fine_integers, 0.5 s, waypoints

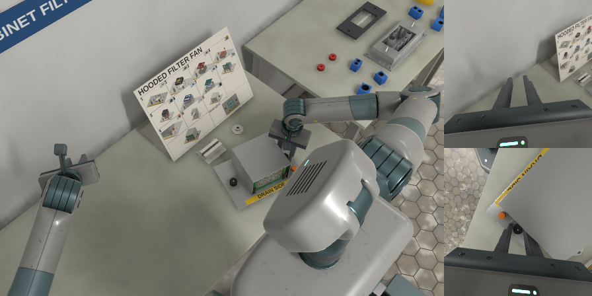R 380 -430 27, 0 -1 -100, 94 34 0, 30. L 696 126 305, 65 -35 -67, -48 -88 0, 30. Camera 16 247 1273, 37 -37 -85, -72 -70 -1
38019,-43027,2663,17971,25698,-58,3042,69557,12642,30513,26194,-6645,11628,2998

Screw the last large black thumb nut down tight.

38023,-43120,2676,16567,26686,-21,3045,69585,12619,30498,26189,-6641,11618,2998
